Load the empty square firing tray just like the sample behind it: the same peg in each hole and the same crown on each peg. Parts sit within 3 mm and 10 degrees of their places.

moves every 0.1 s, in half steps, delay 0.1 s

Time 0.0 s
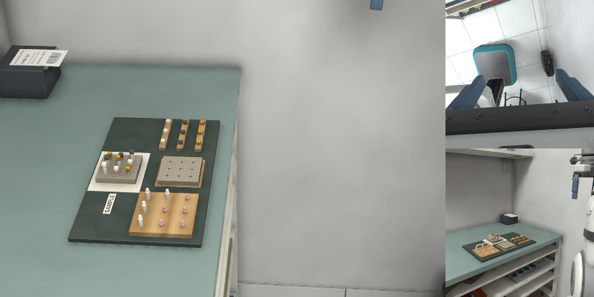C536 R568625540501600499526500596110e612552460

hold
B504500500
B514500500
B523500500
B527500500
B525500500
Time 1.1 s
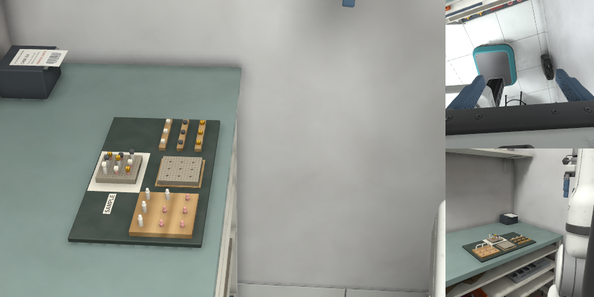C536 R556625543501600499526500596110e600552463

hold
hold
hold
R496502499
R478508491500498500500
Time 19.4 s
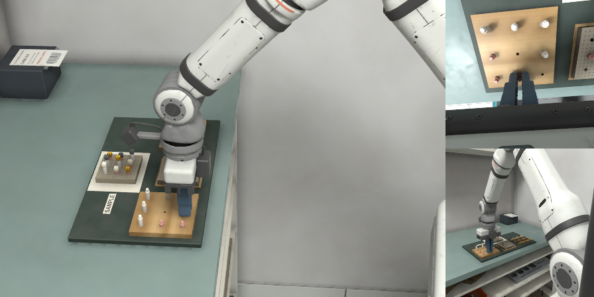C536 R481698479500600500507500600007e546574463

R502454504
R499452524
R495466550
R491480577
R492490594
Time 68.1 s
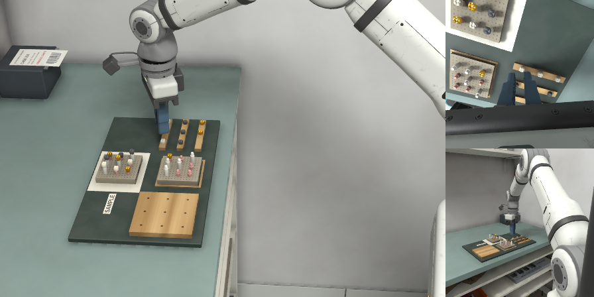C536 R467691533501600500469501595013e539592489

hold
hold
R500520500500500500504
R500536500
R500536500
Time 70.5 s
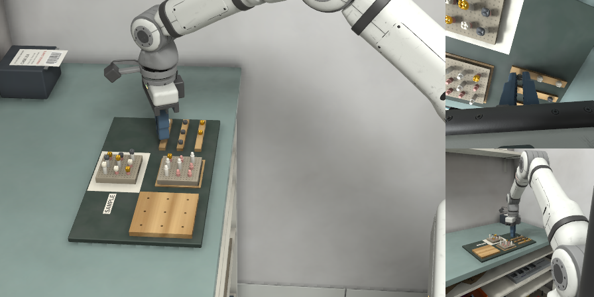C536 R467693532500600500469500595009e538594490

R516476441499502499500
R522488430
R526498426
R526504426500502500500
R522508433
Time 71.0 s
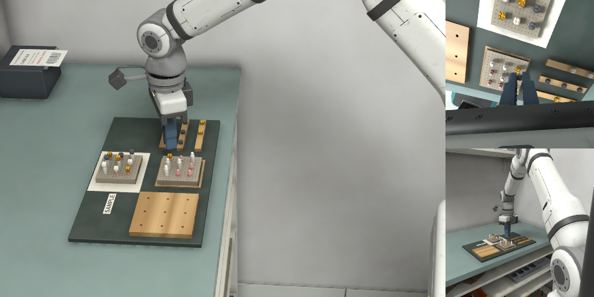C536 R473689515500600500470500595009e543583481

R518510443
R512512464500502500500
R505512486
R501508496
hold
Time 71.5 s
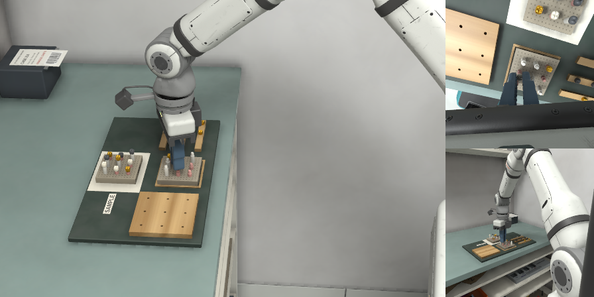C536 R476692505500600501472500596009e545578475

hold
hold
R501504501
R501508501
R501512501
R500514500
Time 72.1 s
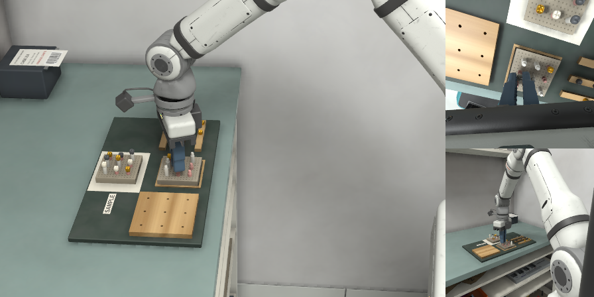C536 R476693505500600500472500596009e545579475

R500510500
hold
hold
R500500500500500500504
hold
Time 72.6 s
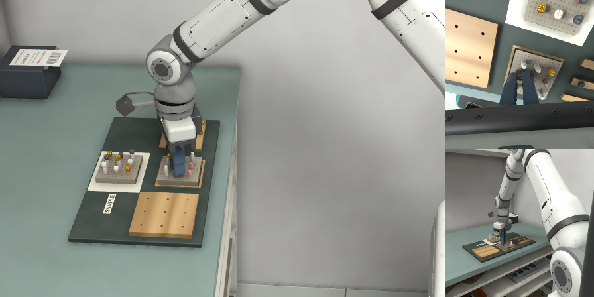C536 R476695505500600500471500596009e544580475

hold
hold
hold
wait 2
R500482500
R500466506
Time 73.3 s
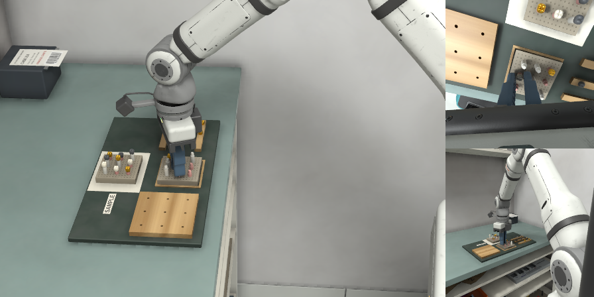C536 R476695505500600500471500596013e544580475

R502466527
R500476555500498500500
R499488584
R499498598500498500500
R500508596500496500500
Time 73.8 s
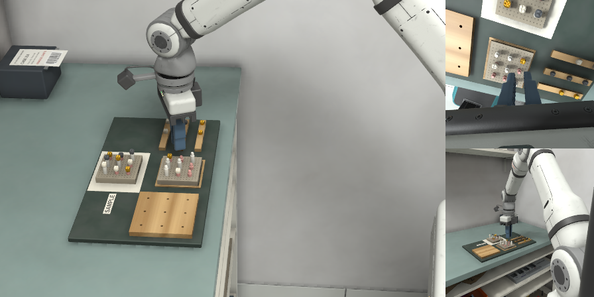C536 R476689519500600500471500596013e546580480

R501516581
R500512547
hold
hold
hold
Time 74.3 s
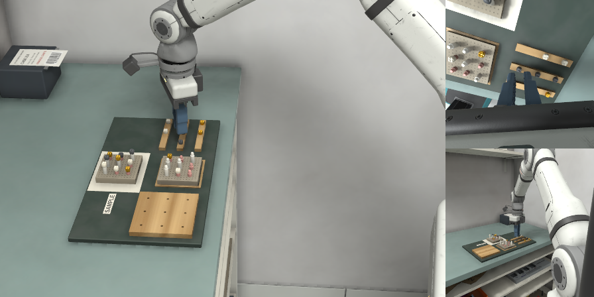C536 R476691532500600500469500595013e544586489

R500518500500500500504
R499536499
R499536499
R500524500
R503512500
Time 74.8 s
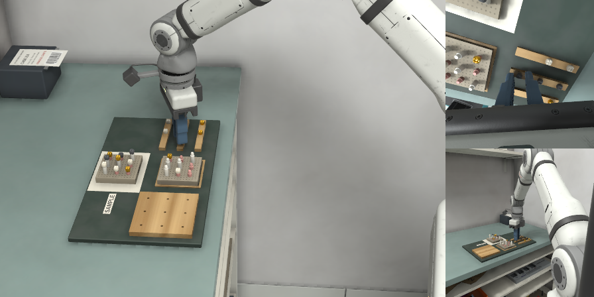C536 R476697532500600500469500595017e542589490

hold
hold
hold
R500498500500500500490
hold
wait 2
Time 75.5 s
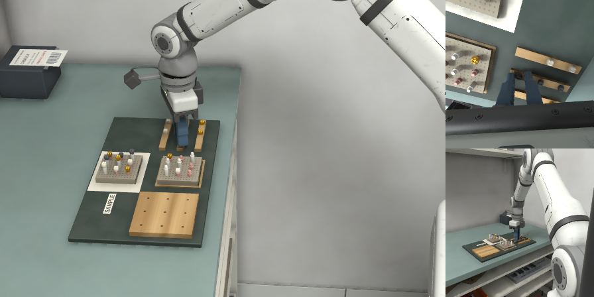C536 R476698532500600500469500595011e542589490

hold
hold
R500500500500500500497
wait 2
R501482499
R501466496
R501460484
R502466469
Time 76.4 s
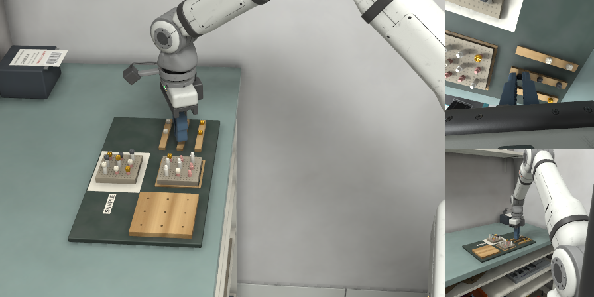C536 R476694532500600500469500595009e543587489

R503478453500502500500
R505492445
R504504446500502500500
R503510453
R502512469500502500500
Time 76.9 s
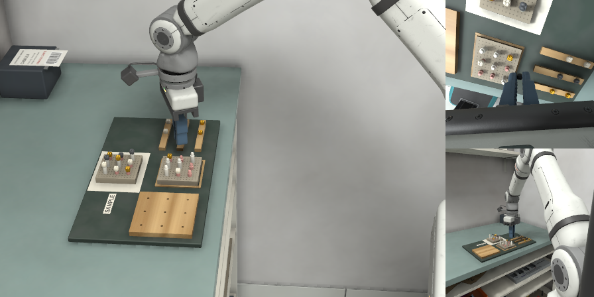C536 R477690520500600500470500595009e545581482

R502512486
R501508496500502500500
hold
R500500500
hold
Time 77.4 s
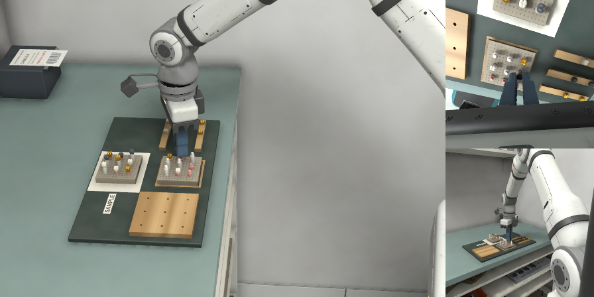C536 R477692516500600501472499596009e545581480

hold
hold
R500504500
R500508500
R500512500
R501514499
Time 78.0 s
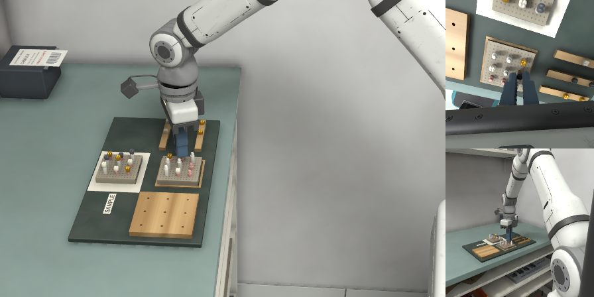C536 R477693516500600500472500596009e545581481

hold
R500502500
hold
hold
R500502500500500500504
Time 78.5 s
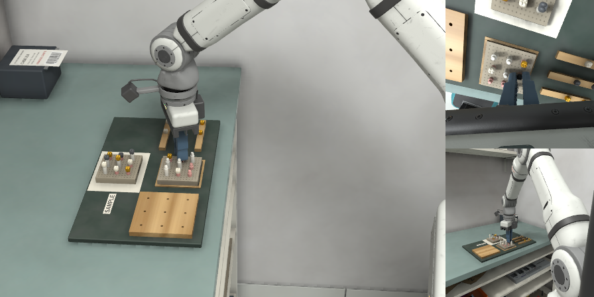C536 R477695516500600501472500596009e544582481

hold
hold
hold
hold
hold
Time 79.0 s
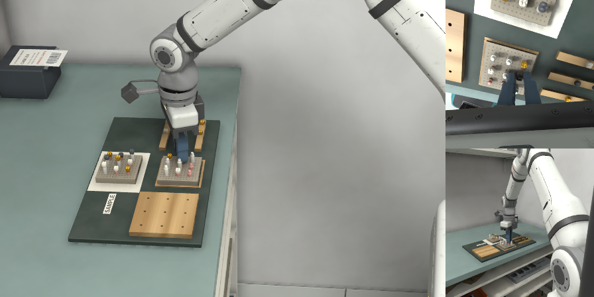C536 R477696516500600500472500596013e544582481

hold
R501482501
R502466504
R509464522
R517476549500498500500
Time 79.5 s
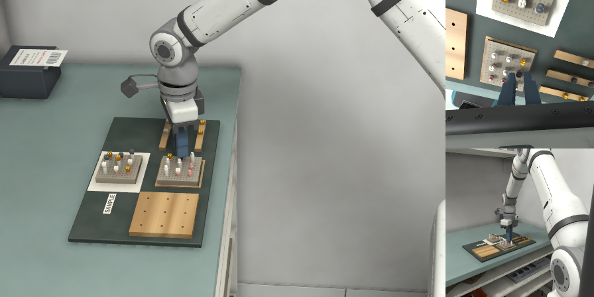C536 R477692516500600501471499596013e545580480

R525488576
R531498590500498500500
R531508587500496500500
R526514571
R514512541
